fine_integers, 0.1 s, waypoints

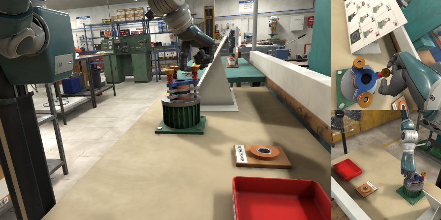R 534 -65 169, 0 -1 -100, 78 63 -1, 21, tips 17 22 107, 17 71 108, 6 43 74, -10 41 66, -22 39 60. Base. Camera 484 -772 264, -6 96 -28, 100 5 -7
53411,-6456,16929,-13537,-28339,105,2058,1669,2185,10656,1670,7141,10750,648,4345,7392,-1000,4061,6550,-2159,3880,5962,0,0,0

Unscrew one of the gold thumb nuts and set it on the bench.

53365,-6568,16895,-15392,-27313,126,2094,1586,2153,10659,1648,7142,10743,648,4348,7468,-1004,4067,6515,-2138,3874,5969,-18,-25,-8
